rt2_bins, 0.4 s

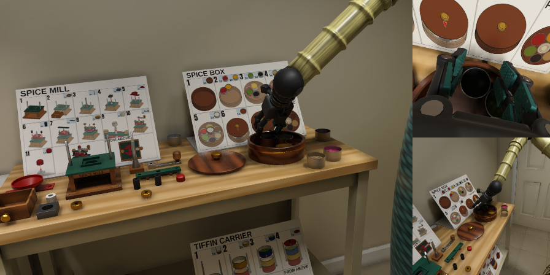R 766 -285 79, 61 -28 -74, -42 -91 -1, 56. Camera -13 548 426, 77 -56 -31, -61 -79 -7

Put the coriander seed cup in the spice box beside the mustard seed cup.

0 89 131 151 130 131 110 104
